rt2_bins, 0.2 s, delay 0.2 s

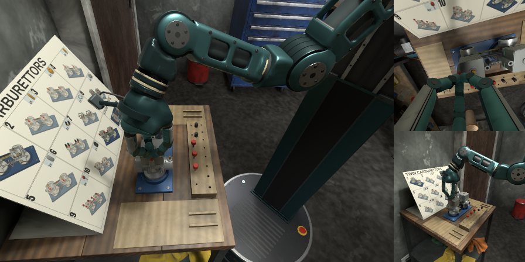R 507 -221 147, 0 0 -100, -99 -13 0, 0, tips 0 -6 153, 7 4 153, -7 4 153. Base. Camera 657 40 520, -52 -46 -72, -72 69 8

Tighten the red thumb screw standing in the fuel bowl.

0 128 128 135 128 128 147 210 128 128 128 128 128 128 128 128 128 128 128 128
